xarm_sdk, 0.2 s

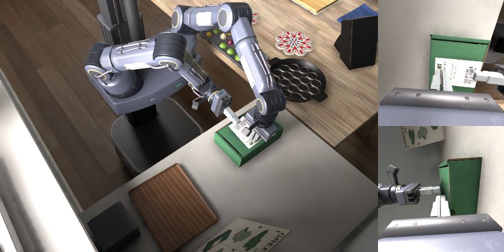R 513 86 82, 99 -3 -14, -14 0 -99, 0. L 609 87 84, -9 0 -100, -100 0 9, 4. Base. Camera 957 -467 1034, -46 34 -82, 61 79 -1
right.set_servo_cartesian([512.8, 86.1, 82.2, -98.2, -0.4, -91.7])
right.set_gripper_position(1)
left.set_servo_cartesian([609.0, 86.8, 83.9, 174.8, 0.2, -90.3])
left.set_gripper_position(33)
base.move(0.0, 0.0, 0.0)

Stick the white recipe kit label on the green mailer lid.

right.set_servo_cartesian([512.6, 86.1, 82.7, -98.3, -0.4, -91.7])
right.set_gripper_position(2)
left.set_servo_cartesian([609.1, 86.5, 75.2, 174.8, 0.2, -90.3])
left.set_gripper_position(55)
